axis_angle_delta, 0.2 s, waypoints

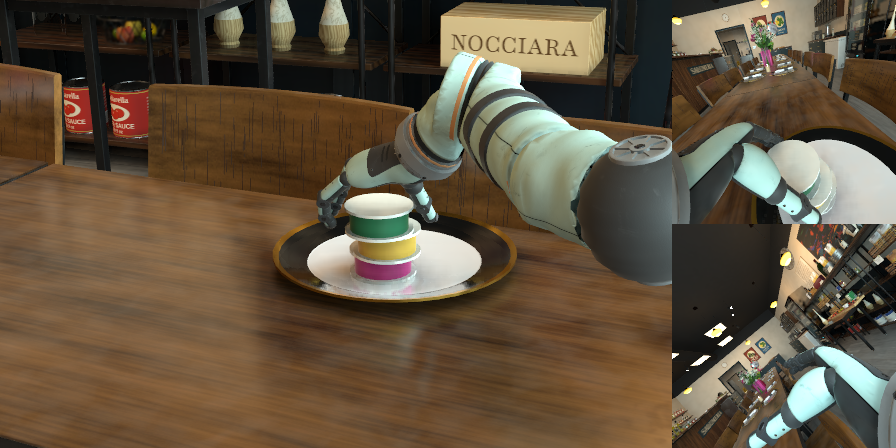R 411 -383 1073, 73 68 8, 67 -73 11, 81, tips 13 -10 103, 18 89 104, 3 90 105. L 712 -58 839, 13 -52 -85, -97 -24 0, 81, tips 13 10 103, 18 -89 104, 3 -90 105. Camera 342 936 1225, 36 -86 -35, -92 -38 -3

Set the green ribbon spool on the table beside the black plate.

right position: 0.0 0.0 0.0; rotation: -0.70 -0.71 0.03 0.1
left position: -0.1 0.0 0.1; thumb: 0.0 0.0 0.0; index: 0.0 0.0 0.0; middle: 0.0 0.0 0.0
